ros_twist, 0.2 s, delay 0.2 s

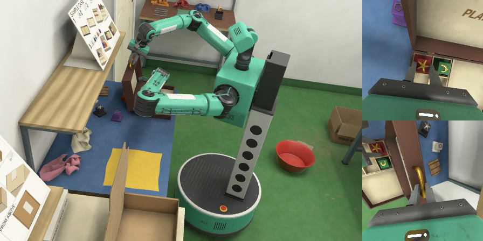R 653 97 1031, 33 11 -94, 89 29 35, 16. L 507 189 848, 33 11 -94, 32 -95 0, 33. Base. Camera -142 1690 2007, 22 -76 -61, -92 -36 13

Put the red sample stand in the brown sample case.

right_twist: {linear: {x: 0.000, y: 0.000, z: 0.000}, angular: {x: 0.00, y: 0.00, z: 0.00}}
right_gripper: {position: 0.016}
left_twist: {linear: {x: 0.001, y: 0.003, z: -0.017}, angular: {x: 0.00, y: 0.00, z: 0.00}}
left_gripper: {position: 0.000}
cmd_vel: {linear: {x: 0.000, y: 0.000}, angular: {z: 0.00}}
